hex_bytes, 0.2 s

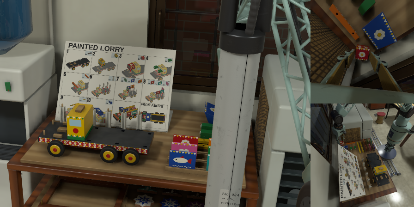R 349 682 1584, 18 97 13, -58 0 81, 63. Camera 756, 2 40 92, 100 -4 0

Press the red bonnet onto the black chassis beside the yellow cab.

83A7FC8E9800800800A3A
